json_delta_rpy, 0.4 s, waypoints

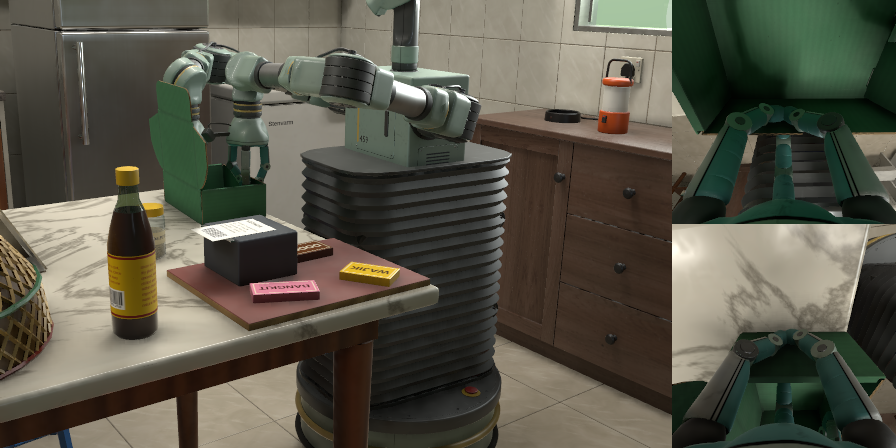R 535 -112 31, 1 0 -100, -85 53 -1, 11, tips 0 -3 147, 5 5 149, -27 15 142. L 458 37 53, 1 -1 -100, 48 -87 1, 0, tips 0 6 145, 6 -3 145, -8 -5 145. Base. Camera 1194 1570 453, -51 -81 -27, -85 53 2

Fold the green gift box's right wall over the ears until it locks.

{"right": {"position": {"x": -0.8, "y": 2.0, "z": -6.7}, "rotation": {"roll": 3.6, "pitch": 0.3, "yaw": 0.1}, "grip": 0.20, "thumb": {"thumb_x": 0.0, "thumb_y": 27.9, "thumb_z": -19.9}, "index": {"index_x": -35.3, "index_y": -22.0, "index_z": -32.5}, "middle": {"middle_x": 21.0, "middle_y": -12.0, "middle_z": -8.0}}, "left": {"position": {"x": -0.3, "y": 0.2, "z": -9.4}, "rotation": {"roll": 0.5, "pitch": 0.5, "yaw": 0.3}, "grip": 0.20, "thumb": {"thumb_x": 0.0, "thumb_y": -21.8, "thumb_z": -14.4}, "index": {"index_x": -26.8, "index_y": 15.1, "index_z": -23.8}, "middle": {"middle_x": 29.0, "middle_y": 18.7, "middle_z": -24.6}}, "base": {"forward": -0.1, "left": 0.2, "turn_left": 0.0}}
